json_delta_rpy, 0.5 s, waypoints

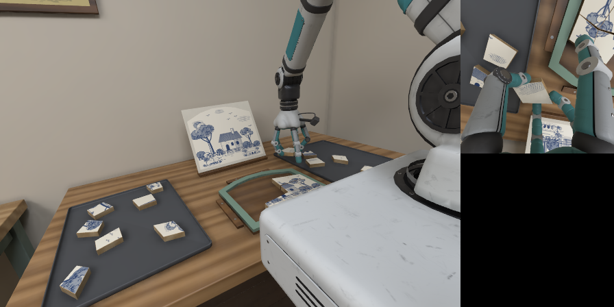R 570 -177 70, -1 -1 -100, 65 76 -1, 47, tips 0 -31 146, 93 -30 143, 18 25 146, -20 26 146, -89 -29 145. Base. Camera -8 317 341, 86 -38 -34, -43 -90 -9

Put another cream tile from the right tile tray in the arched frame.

{"arm": {"position": {"x": -37.2, "y": 45.7, "z": -2.2}, "rotation": {"roll": -0.8, "pitch": 0.0, "yaw": -20.3}, "grip": 0.20, "thumb": {"thumb_x": 0.0, "thumb_y": 4.2, "thumb_z": -1.4}, "index": {"index_x": -4.6, "index_y": 1.1, "index_z": 2.2}, "middle": {"middle_x": -3.6, "middle_y": -1.1, "middle_z": -1.0}, "ring": {"ring_x": 4.9, "ring_y": -4.9, "ring_z": -2.6}, "little": {"little_x": 0.4, "little_y": 0.0, "little_z": 0.2}}, "base": {"forward": -0.1, "left": -0.2, "turn_left": 0.0}}
